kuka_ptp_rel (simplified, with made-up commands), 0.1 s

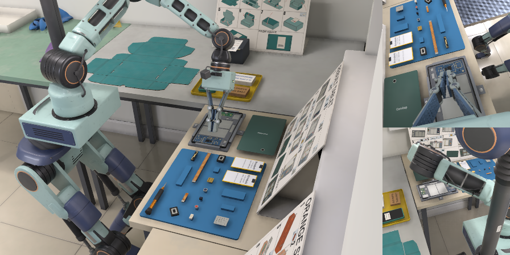R joints -73 58 -61 100 25 59 97, 463 133 831, 1 -49 -87, -100 -1 0, 3. Torso joints 283. Base. Camera 889 -959 1642, -35 75 -57, 93 37 -8

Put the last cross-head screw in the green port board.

PTP_REL {A1 -0.45, A2 1.23, A3 0.05, A4 -2.86, A5 0.82, A6 2.05, A7 1.02}
GRIP(5.0)
